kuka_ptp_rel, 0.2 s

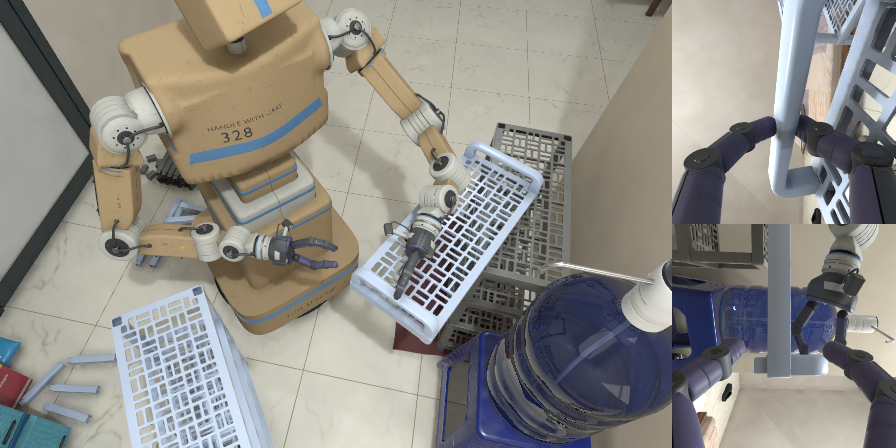R joints 16 28 -56 112 10 -5 20, 420 -3 665, 67 74 0, 0 0 100, 60, tips 0 -38 146, 0 38 146. L joints 54 23 -35 78 -43 0 48, 600 49 722, 50 -84 -24, -21 15 -97, 8, tips 0 13 145, 0 -12 146. Torso joints 233. Camera 872 -267 1588, -47 29 -83, 54 84 -1

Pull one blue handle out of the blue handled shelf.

R: GRIP(60.4)
L: GRIP(0.0)
